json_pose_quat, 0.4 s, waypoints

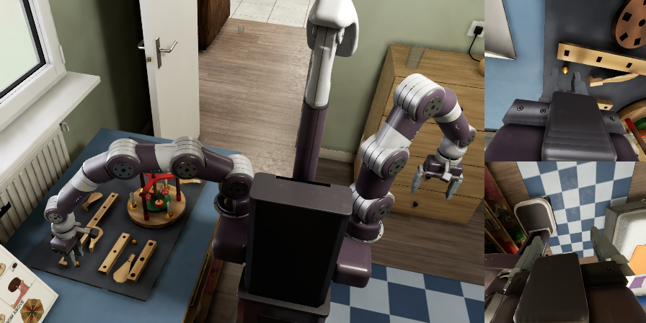R 225 -378 305, 0 0 -100, 0 -100 0, 94. L -113 690 54, -1 0 -100, 100 -6 -1, 28. Base. Camera -796 50 1166, 75 13 -65, 21 -98 5
{"right": {"position": [0.225, -0.378, 0.305], "rotation": [0.001, 1.000, 0.000, 0.000], "gripper": 0.094}, "left": {"position": [-0.113, 0.690, 0.054], "rotation": [0.000, -0.729, -0.685, 0.004], "gripper": 0.028}, "base": [0.000, 0.000, 0.000]}

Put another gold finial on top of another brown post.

{"left": {"position": [-0.113, 0.692, 0.022], "rotation": [-0.001, -0.728, -0.685, 0.004]}}
